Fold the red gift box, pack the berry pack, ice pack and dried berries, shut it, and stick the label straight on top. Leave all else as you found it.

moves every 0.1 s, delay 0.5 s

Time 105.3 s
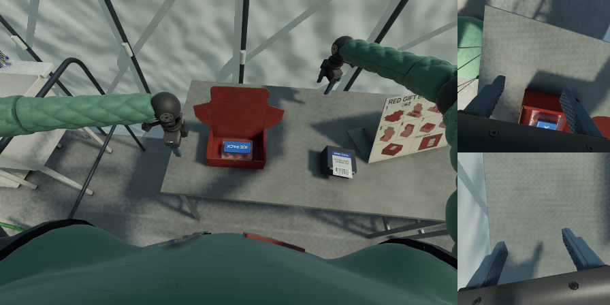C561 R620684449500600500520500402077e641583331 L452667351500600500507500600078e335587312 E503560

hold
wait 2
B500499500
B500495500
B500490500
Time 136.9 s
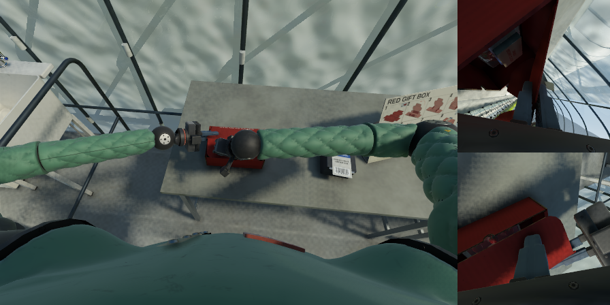C561 R491669345462585537410458505000e637613320 L488671367588535531511421560007e334610294 E503560

R502514500e498505498 L503505492511500499500
R501510497e498504498 L503507491512500499500
R502508497e498504498 L503508491512501499500
R502507498e499503499 L502509492511501499500
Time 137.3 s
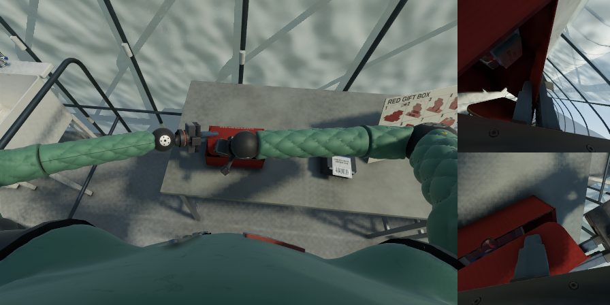C561 R491676349462585537410458505000e636615319 L488672367588533533510418556007e334612292 E503560

R502504499 L502506494507500499500
hold
hold
hold
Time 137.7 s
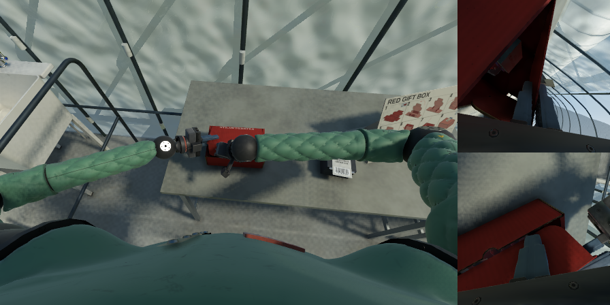C561 R491682349462585536410458506000e636617317 L488675365589527538509410543007e337624280 E503560

R506487497498499498500 L501499498
R512475493496499496500
R517468498495498494500e508470515
R519471506494498493500
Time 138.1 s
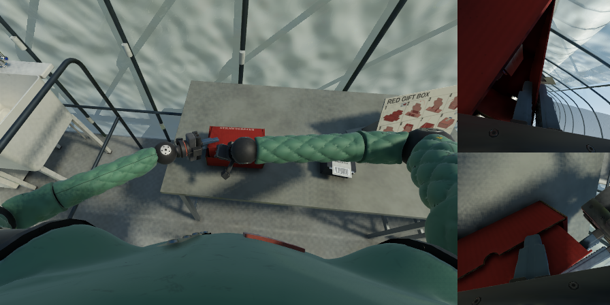C561 R491684348462585536410458506000e636618317 L488677364589523540508407535007e341636268 E503560

R520475516493498493500
R521482520492497494500
R518496520494498495500
R513507513496499496500 L501499498500501500513
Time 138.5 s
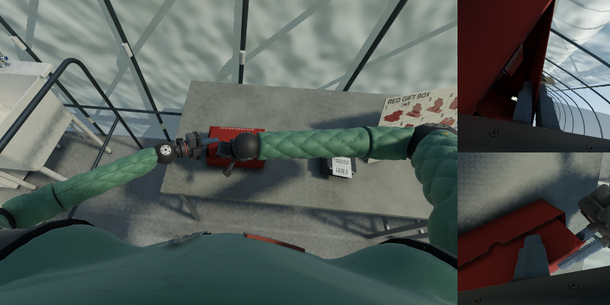C561 R494678347465588532408462506000e637615318 L488677364589523540508407535007e342636267 E503560

R507507505498499497500
hold
R501500499
L498498498
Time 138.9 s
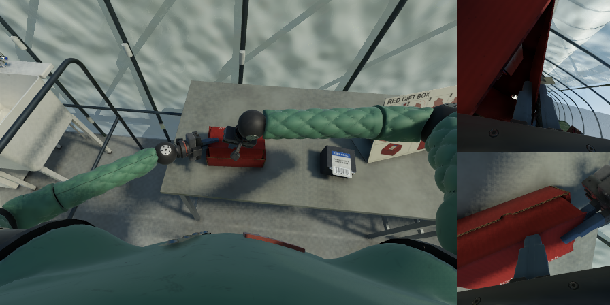C561 R502669354473594522405471506000e640602324 L488677364589522540508407535007e342636267 E503560

L486492493
L472486487500500501500e482486481
R500500499500500500500 L462484486500502503500e473473485
R500501498 L460484489499504506500e471464495
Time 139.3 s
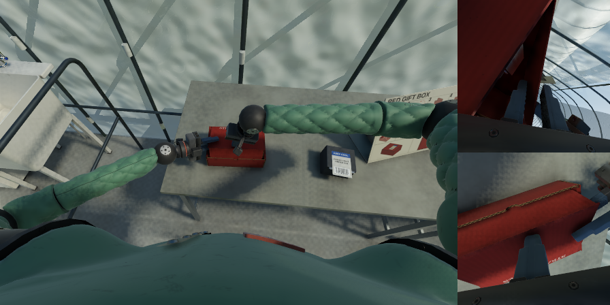C561 R505672356476595519404474506000e640600325 L488677363589522539508407535020e342637266 E503560

R500505497 L473489497498507510500e478464515
R501509496 L486495503497510514500e488471529
R501511495 L493497507496511517500e497484530
R502513495 L493498509495513520500e506498526
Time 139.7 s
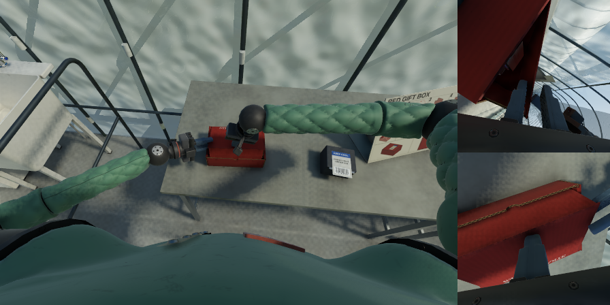C561 R504672356476595519404474506000e640600325 L480674360589524539509407536020e338634261 E503560

R501516495 L493499512494516524488e512503533
R501517495 L494497513493512525500e514500541
R501517495e496507499 L496496513492505524500
R501514496e496505500 L498496510490493521500
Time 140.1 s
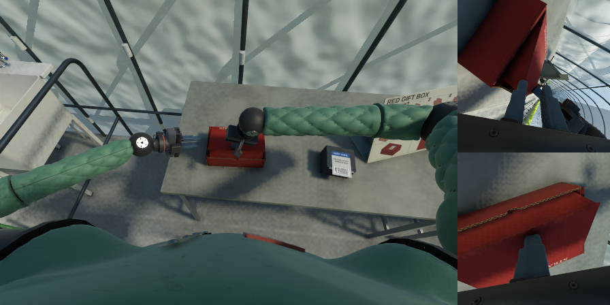C561 R505675356476595519404474506000e641601325 L470671360588539528528411536020e328619265 E503560

R500511497 L501495508488482519500
R500506498 L502495505488475517500
L503495505489473516500
L503496504492480511500
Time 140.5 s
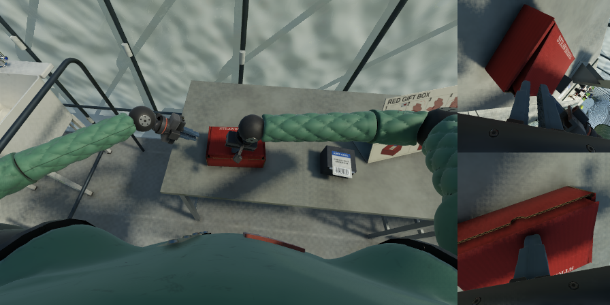C561 R505681354476595519404474506000e640604323 L466670365573567509561429536006e330616277 E503560

L503497502497491505500
R501499499
hold
L500499499500499500500
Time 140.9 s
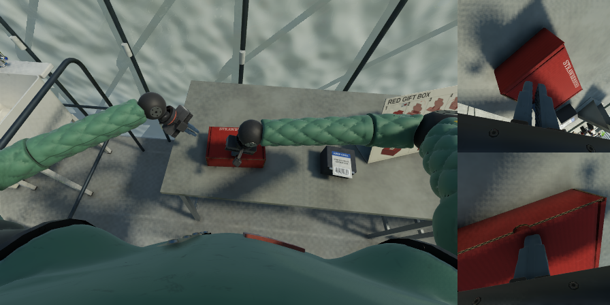C561 R504686353476595519404474506000e639606322 L466669368550586511563455563006e335616288 E503560

R501485499 L502498501496492505500
R502465499500500500540e503484507 L504496504492482511500
R510452504500500500540e511474506 L507494506489475515500
R523452510500500500540e520468500 L506495506489473516500
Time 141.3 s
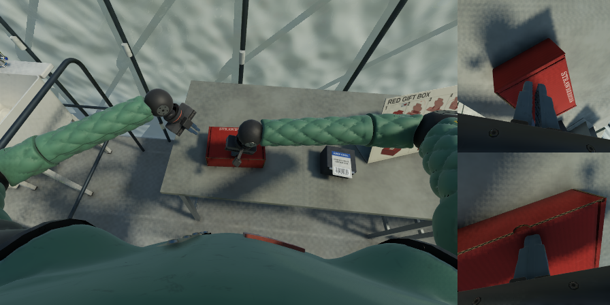C561 R504686353476595519404474506000e639607322 L467669370542590513557462573006e339619292 E503560

R538466516500499499540e529468491 L506494505489474516500
R551485521501496498531e534472482 L505494504490476515500
R556504524503492494500e530478481 L504495503492480512500
R556515527505488491500e521481486 L503496502494485509500
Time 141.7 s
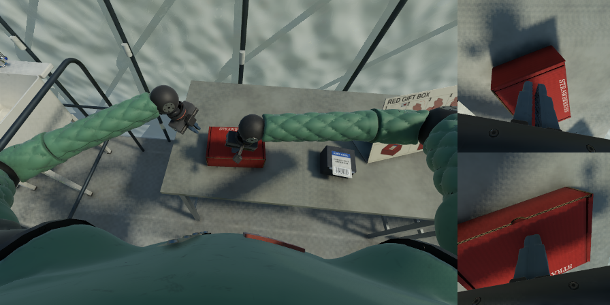C561 R505676353476595519404474506000e640604323 L467668371531594513547473584006e343621296 E503560

R553521526506485488500e514484491 L501498501496492505500
R554523524507483486500e513487491
R557522518508480484500e514487489
R558520508509479483500e515488486
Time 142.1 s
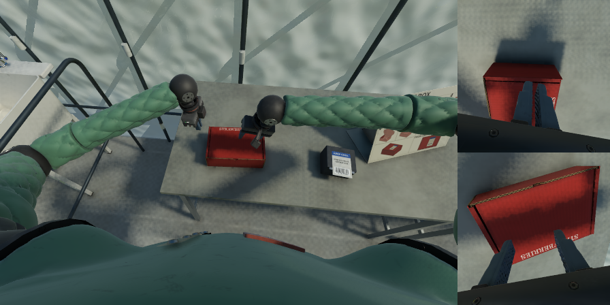C561 R522666361478595519403477502056e651591319 L469666373507600504516494598006e355626307 E503560

R560515496509478482500e520486480
R560510483509477482500e523486473
R557503470509477482500e526486466
R551497462510478482500e527485462 L500498499
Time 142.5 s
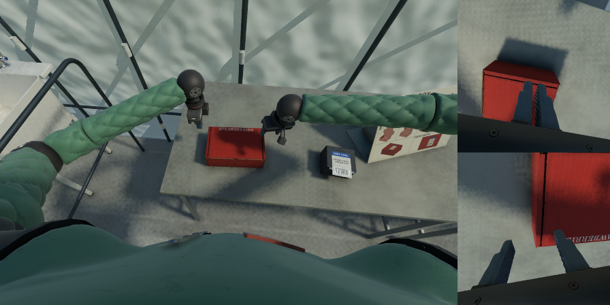C561 R544675372489596524403495478056e660583312 L469666374500600500506500600006e360627312 E503560

R546493456509478482500
R541491453509478482500
R540489449508479483500
R537488449508481484500
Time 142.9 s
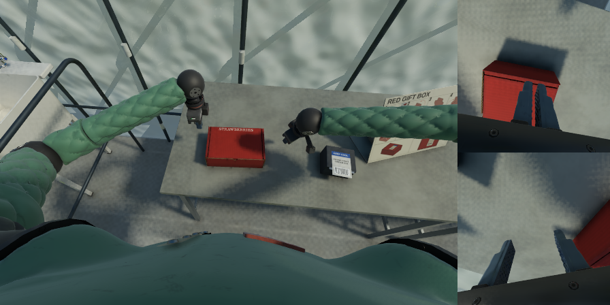C561 R570681369504593536417523449056e669577302 L469666374501600500507500600006e360628311 E503560

R537487448507482486500e522482438
R535488447506484487500
R534488449505488490500
R533491450504491493500
